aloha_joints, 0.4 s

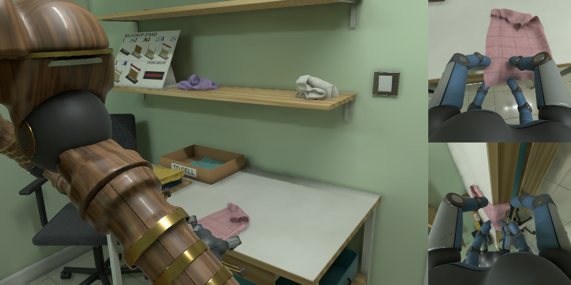R joints 92 57 -143 137 -20 -50 -59, 521 -157 22, 80 30 -52, -56 68 -47, 75, tips 0 -47 179, 47 0 179, 0 47 179, -47 0 179. L joints 41 57 -128 124 -17 -85 -129, 591 16 2, 84 -12 -53, 27 -75 60, 63, tips 0 41 179, 41 0 179, 0 -41 179, -41 0 179. Torso joints 281. Base. Camera -189 -724 617, 76 59 -28, 61 -79 -4
[0.724, 0.998, -2.231, 2.158, -0.291, -1.485, -2.258, 0.32, 0.000, 0.041, 0.179, 0.041, 0.000, 0.179, 0.000, -0.041, 0.179, -0.041, 0.000, 0.179, 1.599, 1.002, -2.492, 2.396, -0.350, -0.864, -1.030, 0.38, 0.000, -0.047, 0.179, 0.047, 0.000, 0.179, 0.000, 0.047, 0.179, -0.047, 0.000, 0.179, 0.281, 0.000, 0.000, 0.000]

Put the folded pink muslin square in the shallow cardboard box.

[0.737, 1.012, -2.236, 2.184, -0.286, -1.495, -2.261, 0.19, 0.000, 0.032, 0.176, 0.027, 0.000, 0.175, 0.000, -0.028, 0.174, -0.027, 0.000, 0.175, 1.599, 1.002, -2.492, 2.396, -0.350, -0.864, -1.030, 0.38, 0.000, -0.047, 0.179, 0.047, 0.000, 0.179, 0.000, 0.047, 0.179, -0.048, 0.000, 0.179, 0.281, 0.000, 0.000, 0.000]
